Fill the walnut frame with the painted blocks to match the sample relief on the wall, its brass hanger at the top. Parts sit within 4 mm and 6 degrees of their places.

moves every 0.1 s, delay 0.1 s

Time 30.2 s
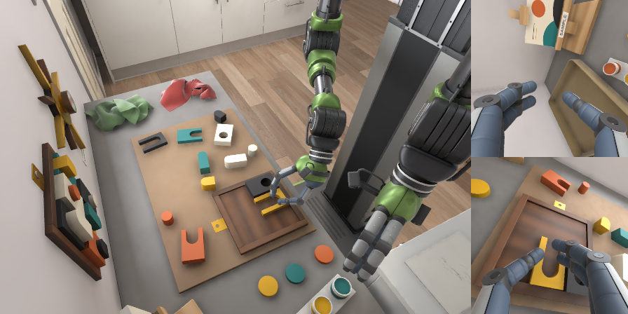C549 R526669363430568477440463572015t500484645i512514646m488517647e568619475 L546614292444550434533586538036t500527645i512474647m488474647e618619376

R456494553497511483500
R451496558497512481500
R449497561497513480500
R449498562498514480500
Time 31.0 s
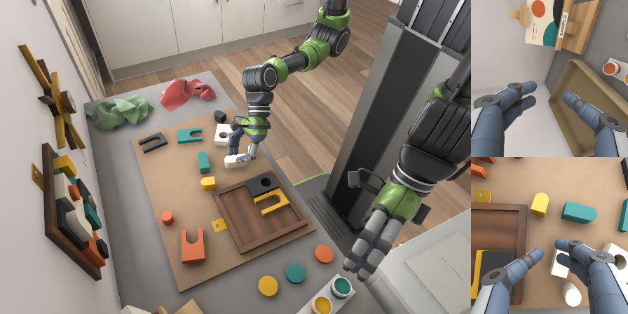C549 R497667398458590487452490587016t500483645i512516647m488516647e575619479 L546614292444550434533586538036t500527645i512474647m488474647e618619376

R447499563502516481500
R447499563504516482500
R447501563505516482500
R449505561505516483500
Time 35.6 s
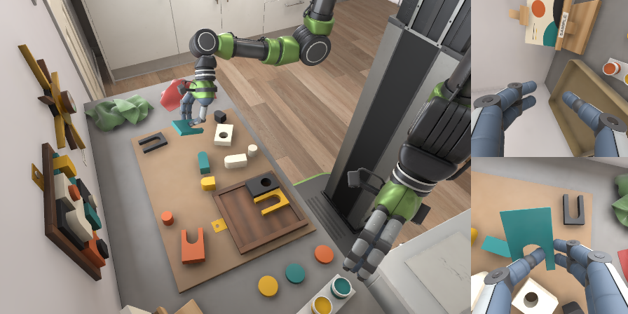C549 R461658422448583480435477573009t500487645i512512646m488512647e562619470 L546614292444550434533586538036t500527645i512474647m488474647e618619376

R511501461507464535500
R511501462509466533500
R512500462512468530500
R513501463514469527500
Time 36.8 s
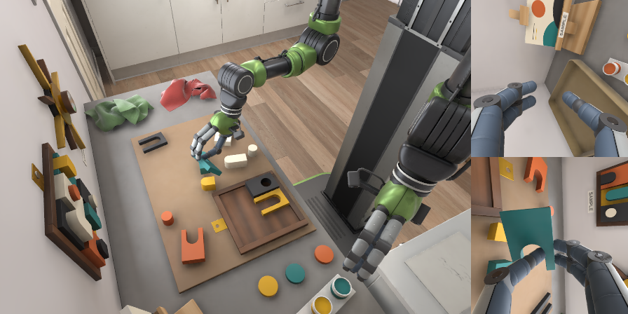C549 R474658385442558443457419461009t500487645i512512646m488512647e562619466 L546614292444550434533586538036t500527645i512474647m488474647e618619376

R522497471535467501500
R523497471536465499500
R524499471537463496500
R526503472537462493500
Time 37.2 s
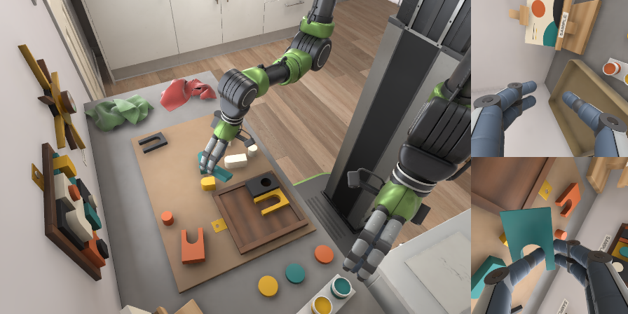C549 R482658375461579452482442421009t500487645i512512646m488512647e553616452 L546614292444550434533586538036t500527645i512474647m488474647e618619376

R526512473537461490500
R527524475536460488500
R525533478532463487500
R522537483525469488500
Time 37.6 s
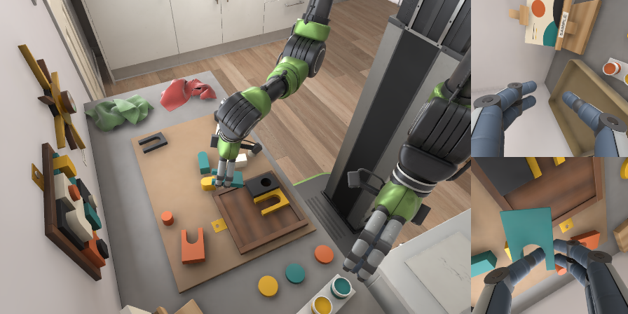C549 R491664366488597478518480404009t500487645i512512646m488512647e545608433 L546614292444550434533586538036t500527645i512474647m488474647e618619376

R516532489517478491500
R510523495510487494500
R505513499
R503506501
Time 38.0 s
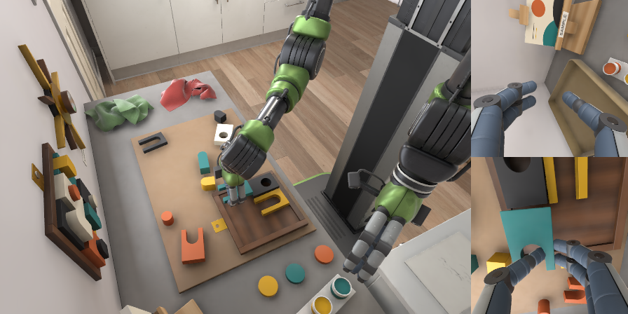C549 R496674362501600496540496409009t500487645i512512646m488512647e542602423 L546614292444550434533586538036t500527645i512474647m488474647e618619376

R501502501500499500500
hold
hold
hold
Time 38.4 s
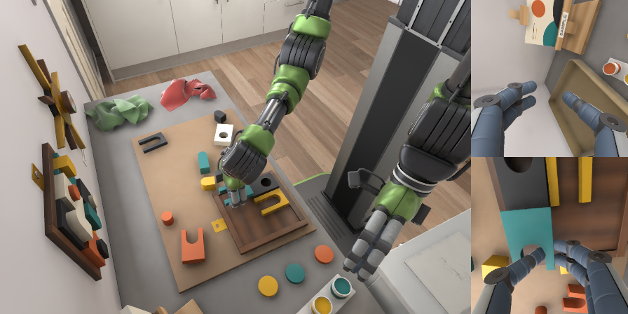C549 R496675362501600497541497409009t500487645i512512646m488512647e542602423 L546614292444550434533586538036t500527645i512474647m488474647e618619376

R499499500
R499499499499499500500
R499500499
R499502500
R500504501
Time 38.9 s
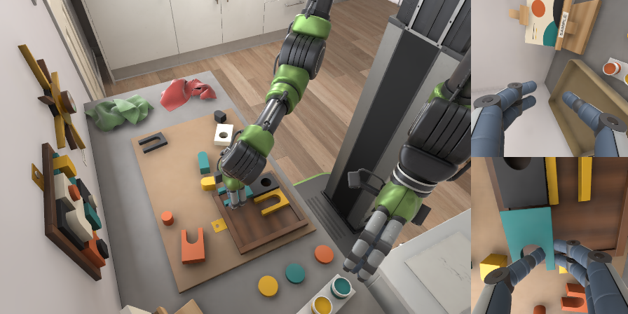C549 R496675362502600496542496409009t500487645i512512646m488512647e542601423 L546614292444550434533586538036t500527645i512474647m488474647e618619376

R500505501
R501506501
R502507502
R503508502
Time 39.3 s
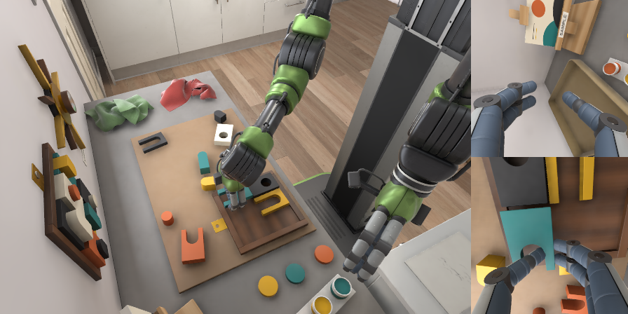C549 R496677362501600496542496409009t500487645i512512646m488512647e542601422 L546614292444550434533586538036t500527645i512474647m488474647e618619376

R503507503m500491497
R502506502
R501505502
R501505501
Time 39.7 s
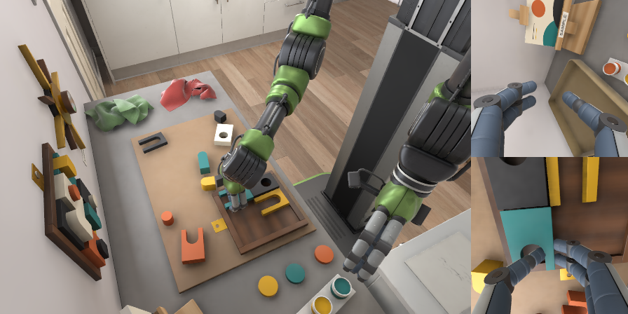C549 R496680362502600496542496409008t500487645i512512646m488512647e542601422 L546614292444550434533586538036t500527645i512474647m488474647e618619376

R501505501
R500504502
R499503503
hold
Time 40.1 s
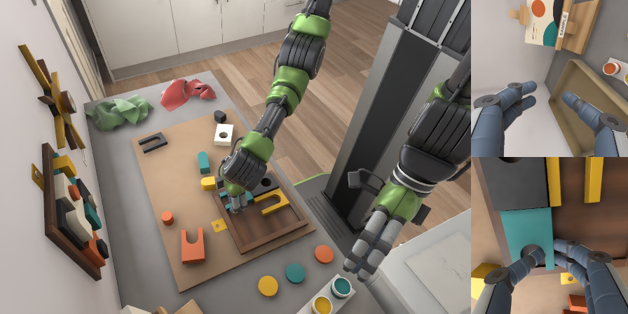C549 R497682362502600496542496409008t500487645i512512646m488512647e542601422 L546614292444550435533586538036t500527645i512474647m488474647e618619376

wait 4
R500499502
hold
hold
hold
Rt500504498i500497499m500495498
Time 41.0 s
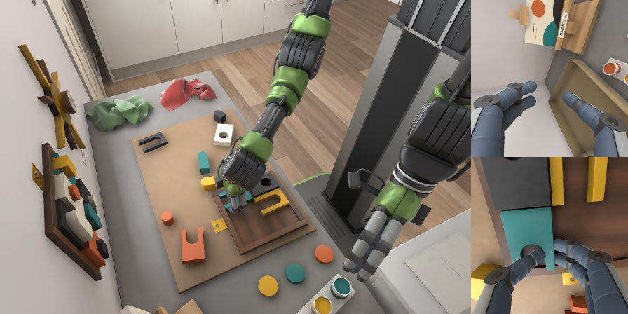C549 R496682362502600496542496409008t500487645i512513646m488512647e542601422 L546614292444550434533586538036t500527645i512474647m488474647e618619376

R500498502t500499500i500499500m500499500
R500496502t500498500i500501500m500502500
R500492502t500497500i500503500m500503500
R500482502
